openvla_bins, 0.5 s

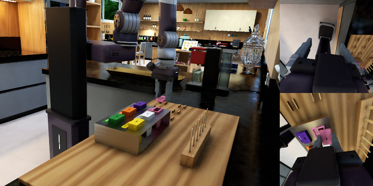R 93 15 899, -5 96 28, 84 19 -51, 33. L -73 -335 1442, -6 96 27, 79 21 -58, 94. Base. Camera 404, 6 -96 -27

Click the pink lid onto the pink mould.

117 144 135 128 114 125 59 128 128 127 128 128 128 255 128 128 128
